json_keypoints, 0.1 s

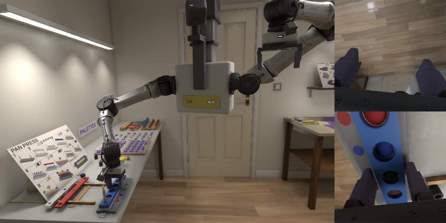R 456 -325 821, 0 0 -100, 36 -93 0, 50. L 342 336 1348, 0 0 -100, 0 -100 0, 94. Base. Camera 1069 288 1333, -88 -44 -19, -44 90 -5
{"right": {"points": [455.8, -325.9, 941.1, 443.4, -292.8, 821.3, 468.4, -358.0, 821.0]}, "left": {"points": [341.6, 336.3, 1467.6, 341.7, 279.3, 1347.6, 341.5, 393.3, 1347.6]}, "base": [0.0, 0.0, 0.000]}

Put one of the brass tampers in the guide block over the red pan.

{"right": {"points": [451.7, -330.7, 979.0, 441.3, -297.2, 859.0, 466.2, -362.4, 859.0]}, "left": {"points": [341.6, 336.1, 1467.5, 341.8, 279.2, 1347.5, 341.6, 393.2, 1347.5]}}
